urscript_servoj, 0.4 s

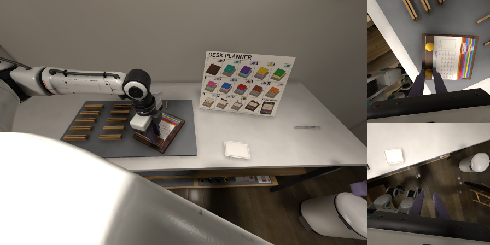R joints 119 74 -104 124 -76 97 -130, 350 -320 1031, 0 0 -100, 0 -100 0, 30. L joints 78 65 -89 128 79 -85 -21, 351 256 885, 1 0 -100, 99 10 1, 25. Torso joints 379. Base. Head 24 52. Camera 139 31 1342, 57 25 -78, 41 -91 0
servoj([2.0701, 1.2942, -1.8151, 2.1659, -1.3287, 1.6913, -2.2724]) # right
rq_move(195) # right
servoj([1.3591, 1.1312, -1.5541, 2.2258, 1.3871, -1.4863, -0.3690]) # left
rq_move(205) # left
set_torso([0.379])
set_base([0.000, 0.000, 0.0000])
set_head([0.4202, 0.9000])

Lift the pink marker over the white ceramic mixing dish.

servoj([1.4002, 1.1281, -1.5999, 2.2195, 1.4026, -1.4716, -1.3119]) # left
rq_move(255) # left
set_base([0.000, 0.000, 0.0001])
